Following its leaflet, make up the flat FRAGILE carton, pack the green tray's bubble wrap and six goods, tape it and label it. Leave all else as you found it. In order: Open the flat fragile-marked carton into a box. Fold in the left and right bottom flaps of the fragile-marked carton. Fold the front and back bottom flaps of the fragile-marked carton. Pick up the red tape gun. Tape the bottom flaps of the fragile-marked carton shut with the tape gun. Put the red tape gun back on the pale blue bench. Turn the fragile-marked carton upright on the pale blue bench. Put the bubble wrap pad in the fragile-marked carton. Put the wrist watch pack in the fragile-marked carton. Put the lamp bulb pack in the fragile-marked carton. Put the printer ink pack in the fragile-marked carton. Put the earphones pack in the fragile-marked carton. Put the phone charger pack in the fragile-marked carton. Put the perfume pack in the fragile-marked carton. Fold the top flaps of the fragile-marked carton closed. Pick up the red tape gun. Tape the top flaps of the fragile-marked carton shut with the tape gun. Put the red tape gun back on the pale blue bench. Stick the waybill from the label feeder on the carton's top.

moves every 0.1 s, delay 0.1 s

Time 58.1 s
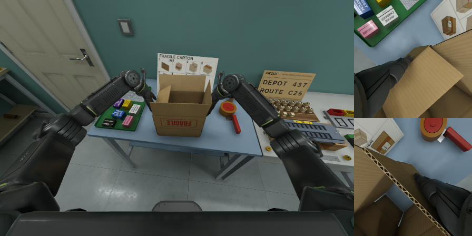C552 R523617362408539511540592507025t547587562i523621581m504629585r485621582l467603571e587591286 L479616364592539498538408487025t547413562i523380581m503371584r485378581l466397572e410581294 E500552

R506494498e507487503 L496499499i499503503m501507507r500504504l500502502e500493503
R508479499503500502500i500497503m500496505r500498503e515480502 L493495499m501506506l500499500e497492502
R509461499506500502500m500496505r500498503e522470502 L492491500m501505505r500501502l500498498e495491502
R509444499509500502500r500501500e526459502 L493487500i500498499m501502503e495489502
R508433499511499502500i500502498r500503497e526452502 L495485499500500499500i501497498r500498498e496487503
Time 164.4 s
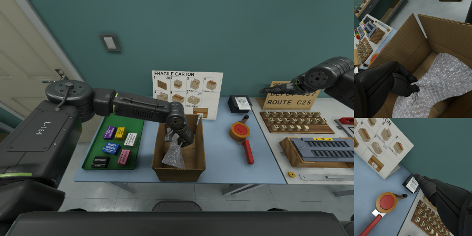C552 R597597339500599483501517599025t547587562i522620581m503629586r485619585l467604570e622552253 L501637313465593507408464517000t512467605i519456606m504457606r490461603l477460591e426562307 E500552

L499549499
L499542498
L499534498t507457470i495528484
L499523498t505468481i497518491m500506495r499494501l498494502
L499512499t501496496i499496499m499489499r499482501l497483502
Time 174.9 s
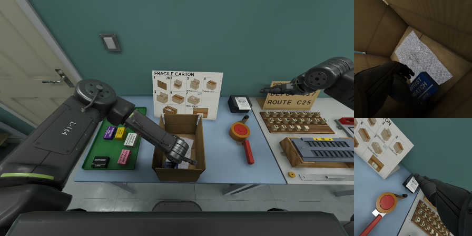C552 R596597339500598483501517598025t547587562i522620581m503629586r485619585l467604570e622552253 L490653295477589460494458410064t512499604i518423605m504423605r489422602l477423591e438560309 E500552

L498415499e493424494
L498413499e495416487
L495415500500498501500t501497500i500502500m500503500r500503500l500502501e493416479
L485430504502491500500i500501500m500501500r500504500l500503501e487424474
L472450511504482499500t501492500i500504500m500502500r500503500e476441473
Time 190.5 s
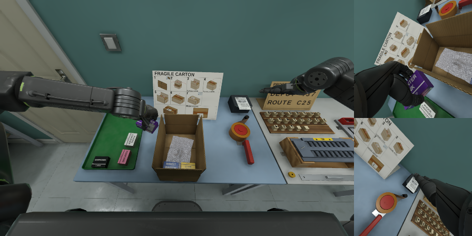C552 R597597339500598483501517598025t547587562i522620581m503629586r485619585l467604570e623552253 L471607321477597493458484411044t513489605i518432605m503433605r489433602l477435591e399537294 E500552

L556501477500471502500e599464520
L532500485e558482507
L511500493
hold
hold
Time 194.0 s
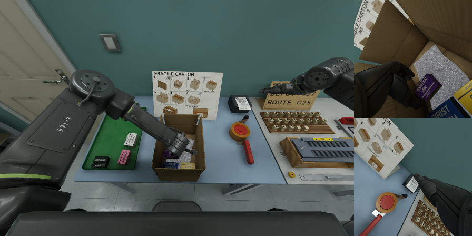C552 R596597339500598483501517598025t547587562i522620581m503629586r485619585l467604570e622552253 L491644313478596485494483402056t513495605i517426605m503427605r490426602l478426592e439555310 E500552

L498409498e495413485
L495412499500500500500t500503500i500497500m500497500r500497500l500498500e489418479
L481431502503501497500t500508500i500493500m500492500r500492500l499494498e474433475
L462454506507502494500i500493500l499493498e454455474
L440482512512503491500e430483475
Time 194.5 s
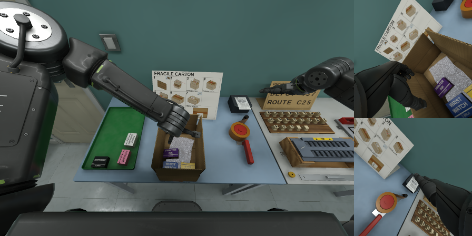C552 R596597339500598483501517598025t547587562i522620581m503629586r485619585l467604570e622552253 L488611314480597487493485401066t513500605i517421605m503421606r490421602l477422591e434524304 E500552

L424502516515504488500
L416515517516504486500e387542458
L414521516517505484500e377568435
L413524515518504484500e382583409
L411524515519504485500e401582388
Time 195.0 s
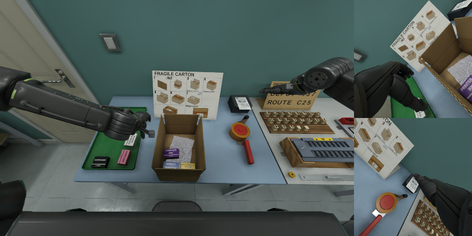C552 R597597339500598483501517598025t547587562i522620581m503629586r485619585l467604570e623552253 L460613322499600507486507401072t513503605i517419605m503419605r490418602l477418589e397530290 E500552

Re500498502 L408525516519503486500e429569382
L406525515519503487500e456548392
L408527510515502489500e477527414
L415529501509501490500e488513437
L424532487499499493500e494505454
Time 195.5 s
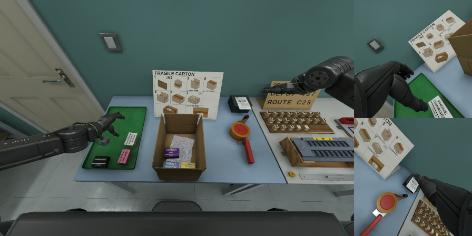C552 R597596340500599483501517599025t547587562i522620581m503629586r485619585l467604570e623551254 L426622330519593530486533407072t513503605i517419605m503419605r490418602l477418589e368554250 E500552

L434534475491498495500e496501464
L448533465484496498500
L459531460480495500500
L467530456477494501500
L468533449472493502500
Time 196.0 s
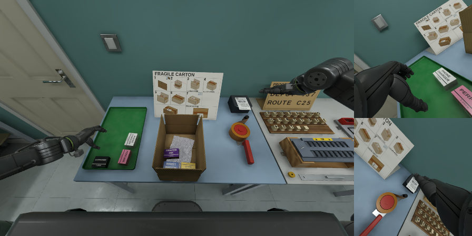C552 R597597340500598483501517598025t547587562i522620581m503629586r485619585l467604570e623551254 L403637318523596516492518402072t513503605i517419605m503419605r490418602l477418589e367556234 E500552

L469534446470494503500
L479526458477496502500
L489514474
L497505488494499500500
L499501496
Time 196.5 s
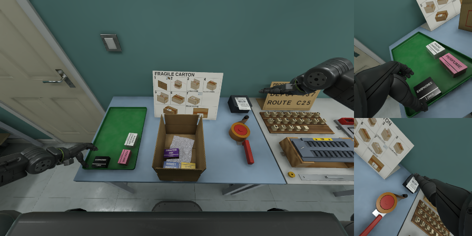C552 R597597340500598483501517598025t547587562i522620581m503629586r485619585l467604570e623551254 L393647302520597488498488401072t513503605i517419605m503419605r490418602l477418589e367552231 E500552

hold
hold
hold
L501514500500501500500
L503528500500502500500
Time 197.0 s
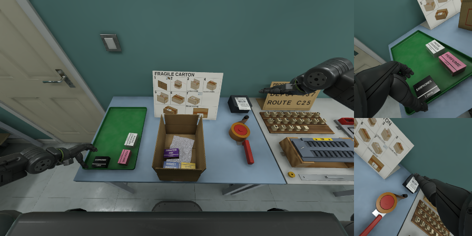C552 R597597340500598483501517598025t547587562i522620581m503629586r485619585l467604570e623551253 L393647302520597487499487401072t513503605i517419605m503419605r490418602l477418589e367552231 E500552

L503535500
L503534500
L501530500
L501526499t500497500i500503500m500502500r500503500
L500518499t500492500i500509500m500508500r500508500l500505502
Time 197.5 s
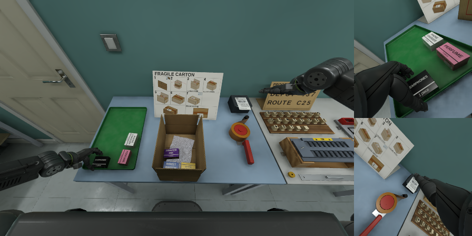C552 R597597340500598483501517598025t547587562i522620581m503629586r485619585l467604570e623551253 L394660302520597486497487401071t513503605i517419605m503419605r490418602l477418589e367558238 E500552

L500510499t500488500i500511500m500512500r500512500l500508503
L500504499t500496500i500502500m500501500r500506500
Lt500492500i500503500m500501500r500504500l500506501
Lt500487499i500506500m500502499r500504500l500505500
L500497499i500507500
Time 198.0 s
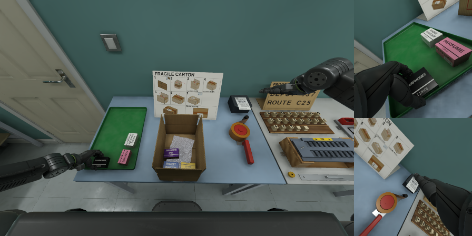C552 R597597340500599483501517598025t547587562i522620581m503629586r485619585l467604570e623551254 L394664302520597486497487401054t513494605i517428605m503426605r490429602l477428592e367560242 E500552

L500485500t500487499i500507500m500504500r500502500l500503500
L500469500t500487499i500508500
L505450500500500499500m500504500l500502500
L513437501500501498500
L531437504500503497500
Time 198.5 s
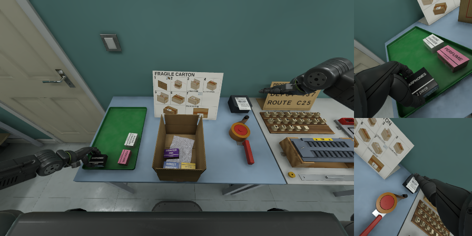C552 R597597340500598483501517598025t547587562i522620581m503629586r485619585l467604570e623551253 L395653302520597486497487401051t513492604i517429606m503428605r490429602l477432592e367556237 E500552

L548443507500504496500
L562451511500505496500
L568456514500505496500
L572458515500505495500
L573458515500505495500
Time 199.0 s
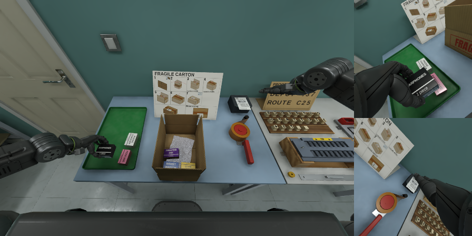C552 R597597340500598483501517598025t547587562i522620581m503629586r485619585l467604570e623551254 L415632306524596485491487401051t513492604i517429606m503429605r490429602l477433592e367552233 E500552

L573458514500505495500
L573459513500505495500
L574460513500505495500e512510558
L575463512500504496500e518507566
L576467509e525505572
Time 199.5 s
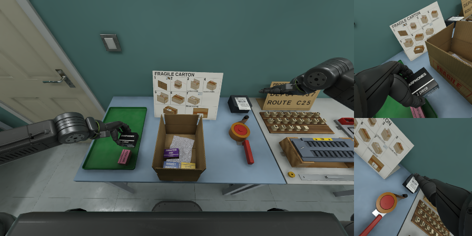C552 R597597340500598483501517598025t547587562i522620581m503629586r485619585l467604570e623551254 L445616312529594483484487402051t513492604i517429606m503429605r490429602l477433592e368557249 E500552

L578473506499501499500e536507578
L580479502499499501500e548508582
L582485499499498503500e560504584
L584490495499496505500e573491584
L586495492499495506500e588474580
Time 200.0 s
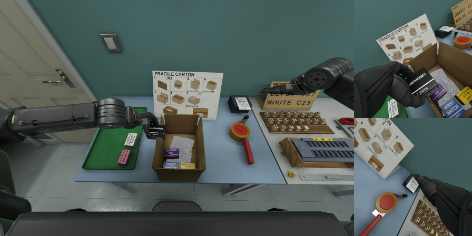C552 R597597339500598483501517598025t547587562i522620581m503629586r485619585l467604570e623551253 L476607314528594481484485402051t513492604i517429606m503429605r490429602l477433592e383560280 E500552

Re500500501 L586498490499494507500e603456570
L581500490500494508500e606447554
L558500491e581457532
L532499494
L511499496500499501500
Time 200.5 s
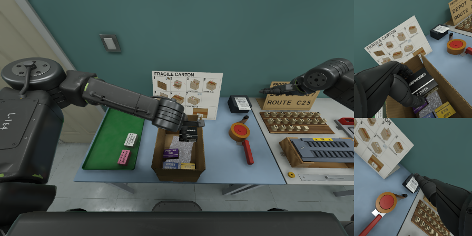C552 R597598339500598483501517598025t547587562i522620581m503629586r485619585l467604570e622552253 L505607311520596481492482402051t513492604i517429606m503429605r490429602l477433592e419546306 E500552

hold
hold
hold
L501524500501500500500e510503502
L501548501e513517504
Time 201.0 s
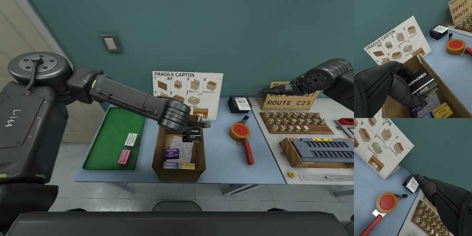C552 R597598339500598483501517598025t547587562i522620581m503629586r485619585l467604570e623552253 L508607311520596481493482402051t513492604i517429606m503429605r490429602l477433592e425543307 E500552

L499565501e513530505
Re500499503 L498569500e512541504
L497569499e511547501
L498569498e508553498
L498568498
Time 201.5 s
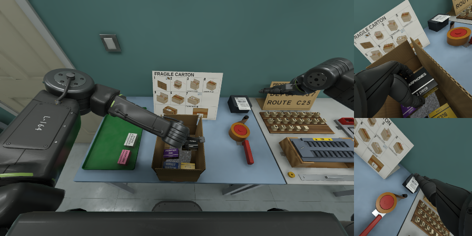C552 R596597339500599483501517598025t547587562i522620581m503629586r485619585l467604570e622551253 L508632312520596482493483402051t513492604i517429606m503429605r490429602l477433592e429554308 E500552

L499566498
L498557498
L498546498
L498535499
L499527499t500491500i500506500m500502500
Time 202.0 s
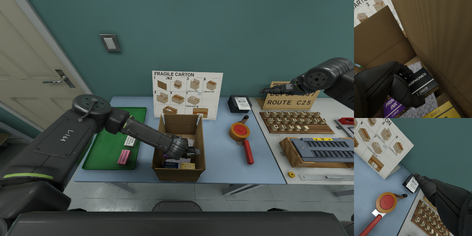C552 R596597339500598483501517598025t547587562i522620581m503629586r485619585l467604570e622551253 L508655312519596482493483402051t513492604i517429606m503429605r490429602l477433592e431572306 E500552

L499517499t500497500i500502500m500501500r500501500
Lt500501500i500499500m500499500r500499500
Lt500501500r500498500l500498500
Lt500501500i500498500m500498500r500497500l500497500
Lt500502500i500497500m500497500r500497500l500497500
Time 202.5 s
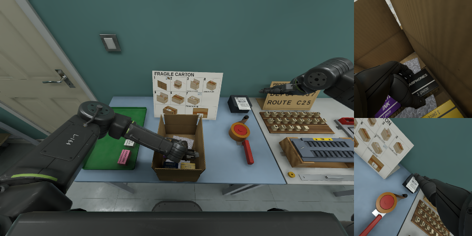C552 R596597339500598483501517598025t547587562i522620581m503629586r485619585l467604570e622551253 L508661312520596482493483402054t513494605i517428606m503428605r490428602l477432592e432578304 E500552

Lt500505500i500495500m500495500r500495500l500494500
Lt500504500i500497500m500497500l500493499
hold
Ll500497499
L499497499
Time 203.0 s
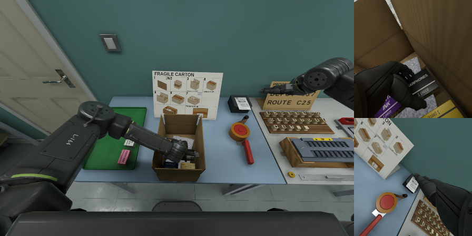C552 R596597339500598483501517598025t547587562i522620581m503629586r485619585l467604570e622551253 L508661312520596482493483402063t513499605i518423606m503423605r490422602l477425592e432578304 E500552

L499485499
L499468499
L499446499e491467508
L499428499e490455509
L499416498e488444509
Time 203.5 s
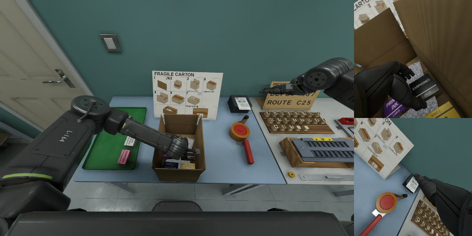C552 R596597339500598483501517598025t547587562i522620581m503629586r485619585l467604570e622551253 L508653312520596482493483402063t513499605i518423606m503423605r490422602l476421590e430573306 E500552

L499410498e492433507
L498409498e493423503
Re500501502 L495412498500502501500t500502500i500497500m500497500r500498500l500498499e494416496
L480429501502510502500e476427487
L462449505505519502500r500498500e454447477
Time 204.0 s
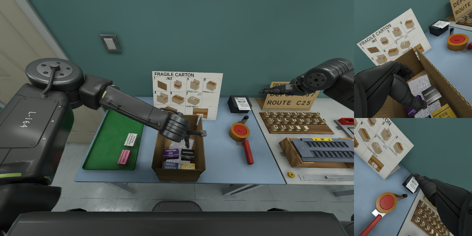C552 R597598339500598483501517598025t547587562i522620581m503629586r485619585l467604570e622551253 L507616312519597483492484402066t513500605i518422606m503422605r490421602l477421590e427547308 E500552

L440473510508529503500e428469466
L424492514511537503500e415487455
L417506515512542503500e412502446
L417516515513545504500e419518442
L421525515513546504500e430529442
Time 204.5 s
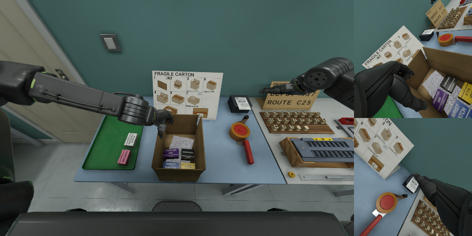C552 R596597339500598483501517598025t547587562i522620581m503629586r485619585l467604570e623551253 L482608317509599488451494413068t513501605i518420606m503420605r490420602l477422590e401533294 E500552

L425533514514546504500e450525451
L432539515514544503500e465522462
L440542515514541503500e476529472
Re500499502 L444547516514540503500e482544478
L445553515514542503500e489550484
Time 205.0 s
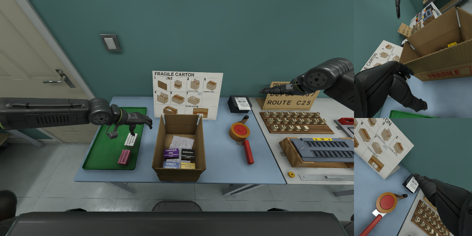C552 R597597339500598483501517598025t547587562i522620581m503629586r485619585l467604570e623552253 L454623324501600502410502456068t513501605i518420606m503420605r490420602l477422590e380544276 E500552

L443557514513545503500
L441560514514547503500
L450553511512541502500
L467535507509528501500
hold
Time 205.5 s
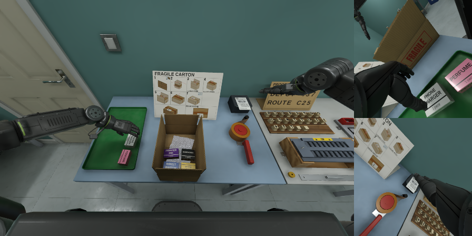C552 R597597339500599483501517599025t547587562i522620581m503629586r485619585l467604570e623551253 L434643330502599517400501509068t513501605i518420606m503420605r490420602l477422590e378562273 E500552

hold
hold
hold
L500500499
L500506499500498500500
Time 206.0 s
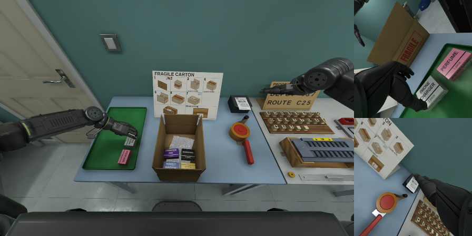C552 R597597339500599483501517599025t547587562i522620581m503629586r485619585l467604570e623551253 L430648331504598521402500521068t513501605i518420606m503420605r490420602l477422590e379565273 E500552

L500520500500492500500
L500530500500489500500
L500534500500491500500
L499532499500494500500
L499529499e509515506
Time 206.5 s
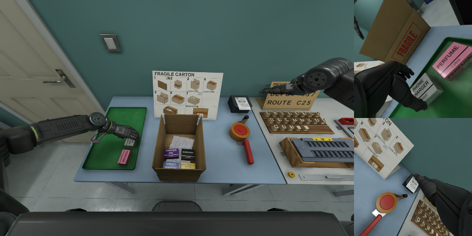C552 R597597339500598483501517598025t547587562i522620581m503629586r485619585l467604570e623551253 L430657332502598521401500512068t513501605i518420606m503420605r490420602l477422590e381569274 E500552

L500524499t500495500i500504500m500505500r500505500l500506501
L499515499t500489500i500509500m500510500r500510500
L500507499t500489500i500510500m500511500r500511500l500505500
Lt500497500i500500499m501500500r500505500l499500499
Lt500496500i500499500m500498500
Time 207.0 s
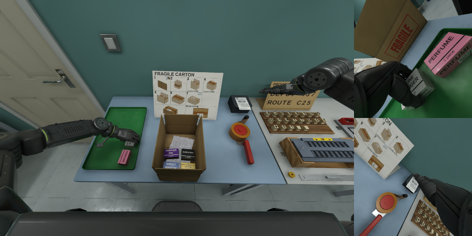C552 R597597339500598483501517598025t547587562i522620581m503629586r485619585l467604570e623551253 L430664332502598520400500510050t513492605i517429606m503430606r490430602l477430593e383574275 E500552

Lt500491499i500502500m500500499r500501500
L501493499
L503479499t500488499i500507500m500505500l500502500
L506460499501499500500i500508500m500506500l500505500
L509440498500496500500e485466491
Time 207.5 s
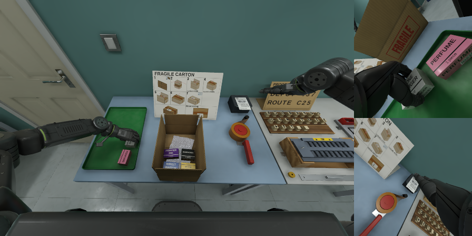C552 R597597339500598483501517598025t547587562i522620581m503629586r485619585l467604570e623551253 L431661331502598521400500510048t513489604i518429606m503429605r489429602l477430592e383573275 E500552

L516430498499488498500t500488499e484459489
L529428497498476497500i500506499e487459490
L538434498498467496500e492458495
L544441497498464494500e497464500
L545447497497464493500e499476502
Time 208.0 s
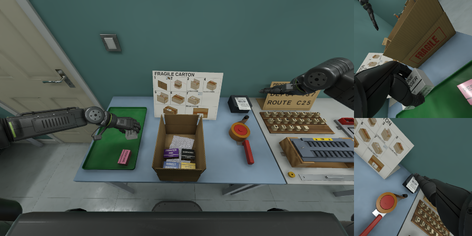C552 R597597339500598483501517598025t547587562i522620581m503629586r485619585l467604570e623551253 L438638332498598520401500489048t513490605i518430605m503430605r489429602l477433592e377557271 E500552

Re500500502 L547448496497463492500e502491503
L549445497497459493500
L553445499498455494500
L557448501500453495500
L562460502500452498500e551498561
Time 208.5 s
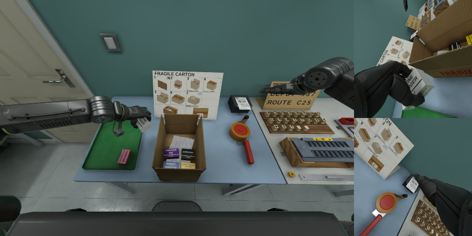C552 R597597339500599483501517598025t547587562i522620581m503629586r485619585l467604570e623551253 L459614330495599513424505436048t514490605i518430605m503430605r489429602l477433592e379551274 E500552

L568473503500451501500e575484575
L573487503499452505500e607469580
L576498502499453509500e636442569
L562503501500462510500e626441545
L537502500501475508500e587456520
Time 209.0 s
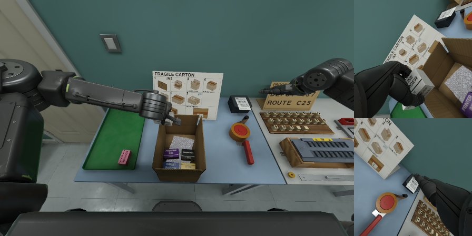C552 R597598339500598483501517598025t547587562i522620581m503629586r485619585l467604570e623551253 L484607331487599504472500404048t514490605i518430605m503430605r489429602l477433592e409544301 E500552

L515499499e543479506
Le516492501
hold
hold
L500504500
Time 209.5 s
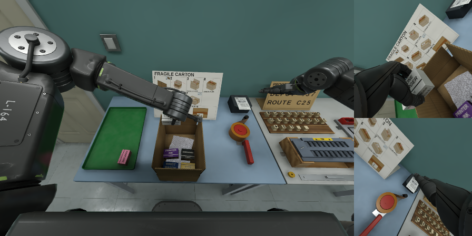C552 R596597339500599483501517599025t547587562i522620581m503629586r485619585l467604570e623551253 L492608331479598501493500400048t514490605i518430605m503430605r489429602l477433592e431532306 E500552

L501524500t499488498e514500502
L500547500e520513506
L498562500e522526508
L498568500e520539509
L498569499e519545507
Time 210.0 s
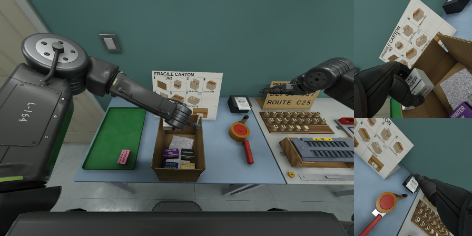C552 R596597339500599483501517599025t547587562i522620581m503629586r485619585l467604570e622551253 L493619332479598501493500400048t513490604i518430605m503430605r489429602l477433592e435536308 E500552

L498569499e516549506
L499567498e510556502
L499564498e503561498
L499556498e499558495
L498546498e496551493
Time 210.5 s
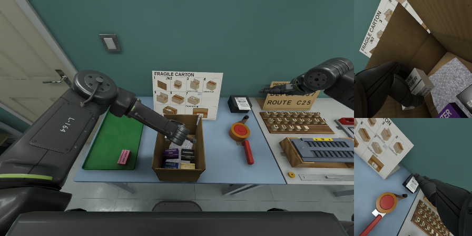C552 R596597339500599483501517598025t547587562i522620581m503629586r485619585l467604570e622551253 L493649332479598501493500400048t513490604i518430605m503430605r489429602l477433592e441556310 E500552

L498535498e495542492
L498527499t500491499i500504500m500503499
L499517499t500497500i500501500m500501500r500501500
Lt500501500i500499500m500499500r500499500l500499500
Lt500501500i500499500m500499500r500498500l500498500
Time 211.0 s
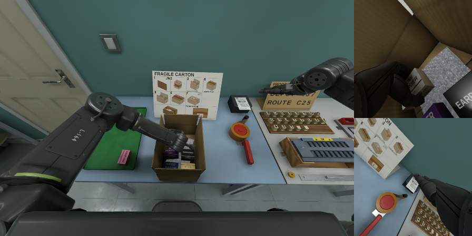C552 R596597339500598483501517598025t547587562i522620581m503629586r485619585l467604570e622551253 L493662332479598501493500400049t513491604i518429605m503429605r489429602l477433592e440571307 E500552

Lt500501500i500498500m500498500r500497500l500497500
Lt500502500i500497500m500497500r500497500l500497500
Lt500506500i500495500m500495500r500495500l500494500
Li500497500m500497500r500497500l500493499
Lt500503500i500499500
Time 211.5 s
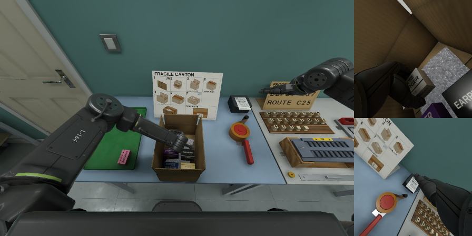C552 R596597339500598483501517598025t547587562i522620581m503629586r485619585l467604570e622551253 L493662332479598501493500400058t513495604i518424605m503425605r489424603l476426592e440572307 E500552

hold
L499497499
L499485499m501499500
L499469499
L499447499e489464507
L499430499e486452507
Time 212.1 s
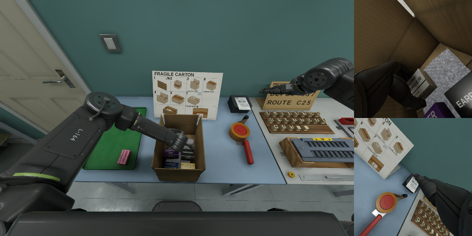C552 R596597339500598483501517598025t547587562i522620581m503629586r485619585l467604570e622551253 L493658331479598501493500400060t513497604i518424605m504424605r489424603l476423591e439570307 E500552

L499418499e487440506
L499412499e495422501
L499410499m499500499e499411495
L496412498499501500500t500499500i500501500m499501499r500501500e499408487
L487425496497507498500e482421480
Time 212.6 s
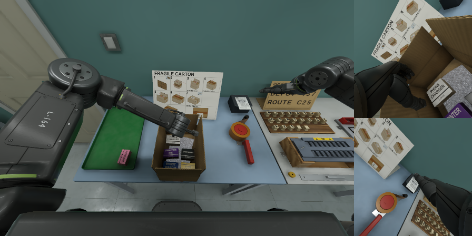C552 R597597339500598483501517598025t547587562i522620581m503629586r485619585l467604570e622551253 L493627332480598502493500400060t513497604i518424605m504424605r489424603l476423591e435544309 E500552

L475443493493514496500i500501500m500501500e457443475
L458468491488524492500e428470470
L445489488485533489500m500500501e406500464
L437506486484539487500e395526456
L434516484485542486500e400545449
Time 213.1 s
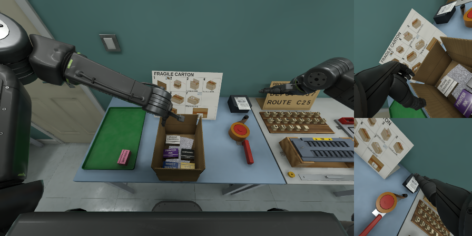C552 R596597339500598483501517598025t547587562i522620581m503629586r485619585l467604570e622551253 L482608330485599495471491405059t513496604i518425605m503425605r489424603l476423591e415524300 E500552

L434527482487543487500e414555446
L435535480490544488500e435552449
L436544479493544488500
L437551477495544488500
L437556476497544489500
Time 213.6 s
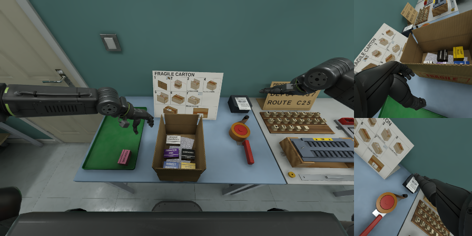C552 R597597339500598483501517598025t547587562i522620581m503629586r485619585l467604570e623551253 L457618322494598481422484440059t513496604i518425605m503425606r489424603l476423591e383543280 E500552

L437559475498545489500
L438560475499545489500
L442557475499543489500
L458540481499532491500
L477522489
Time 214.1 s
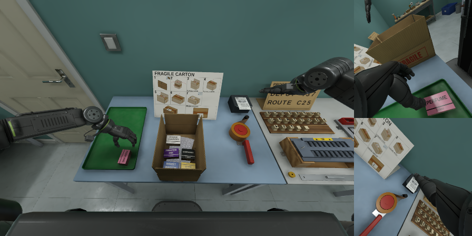C552 R597597339500599483501517598025t547587562i522620581m503629586r485619585l467604570e623551253 L432642313497598480400496496059t513496604i518425605m503425606r489424603l476423591e377559271 E500552

hold
hold
hold
hold
L498514498500500501500e505503507
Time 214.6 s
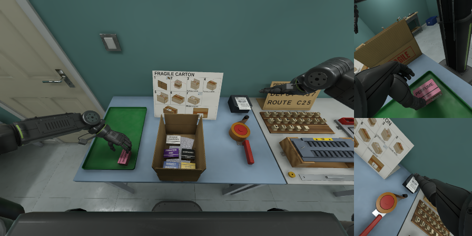C552 R597597339500598483501517598025t547587562i522620581m503629586r485619585l467604570e623551253 L427647311498598479401501512059t513496604i518425605m503425606r489424603l476423591e378563271 E500552

L497527497
L497534496500500501500
L498533497
L499530498501500501500
L499526499t500496500i500504500m500503500r500502500l500506501
